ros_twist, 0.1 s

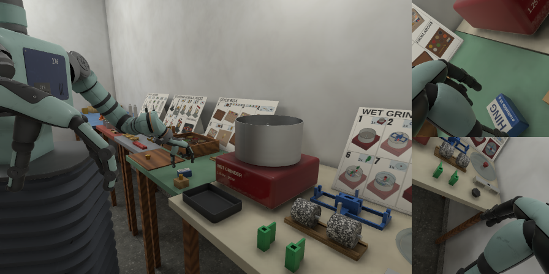R 310 -429 261, 0 0 -100, 100 0 0, 81, tips 13 -10 103, 18 89 104, 3 90 105. L 436 150 57, 8 3 -100, -95 -32 -8, 43, tips 12 -2 104, 13 -77 105, 6 -36 62. Base. Camera 445 -671 364, 10 97 -24, 99 -10 -2

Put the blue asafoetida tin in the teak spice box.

right_twist: {linear: {x: 0.000, y: 0.000, z: 0.000}, angular: {x: 0.00, y: 0.00, z: 0.00}}
right_gripper: {position: 0.081}
right_thumb: {thumb_x: 0.000, thumb_y: 0.000, thumb_z: 0.000}
right_index: {index_x: 0.000, index_y: 0.000, index_z: 0.000}
right_middle: {middle_x: 0.000, middle_y: 0.000, middle_z: 0.000}
left_twist: {linear: {x: 0.000, y: 0.000, z: -0.090}, angular: {x: 0.00, y: 0.00, z: 0.00}}
left_gripper: {position: 0.040}
left_thumb: {thumb_x: 0.000, thumb_y: -0.032, thumb_z: 0.000}
left_index: {index_x: 0.000, index_y: 0.032, index_z: 0.000}
left_middle: {middle_x: 0.000, middle_y: 0.000, middle_z: 0.000}
cmd_vel: {linear: {x: 0.000, y: 0.000}, angular: {z: 0.00}}
